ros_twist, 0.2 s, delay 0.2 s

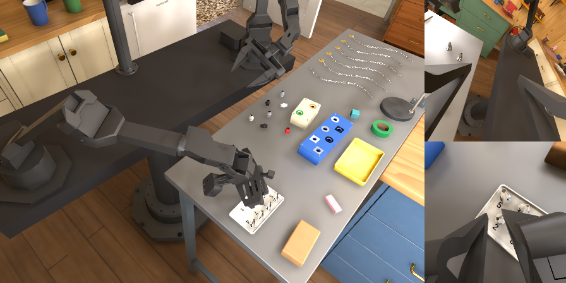R 557 -23 894, 25 48 -84, 84 -54 -5, 20. L 295 136 1027, -9 -90 -42, -94 -6 33, 66. Camera 773 -408 1582, -48 43 -77, 65 76 2

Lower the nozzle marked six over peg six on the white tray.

right_twist: {linear: {x: -0.184, y: 0.036, z: 0.055}, angular: {x: 0.02, y: -0.09, z: 0.28}}
right_gripper: {position: 0.034}
left_twist: {linear: {x: 0.000, y: 0.000, z: 0.000}, angular: {x: 0.00, y: 0.00, z: 0.00}}
left_gripper: {position: 0.066}
